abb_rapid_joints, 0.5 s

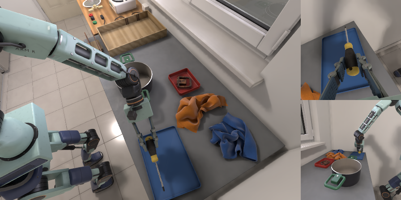R joints 11 39 4 107 -60 56 -40, 473 -257 92, -12 -68 -73, -98 22 -5, 32. Torso joints 329. Base. Camera 436 -413 680, 20 49 -85, 87 -49 -7
MoveAbsJ [11.4,38.6,4.1,106.6,-60.1,55.8,-39.7], vmax, fine, tool0;
g_MoveTo 32.2;
Set_torso [328.9];
Set_base [0.0,0.0,0.0];

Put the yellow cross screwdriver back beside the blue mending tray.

MoveAbsJ [9.1,44.9,2.8,105.3,-62.8,56.1,-36.9], vmax, fine, tool0;
g_MoveTo 0.0;
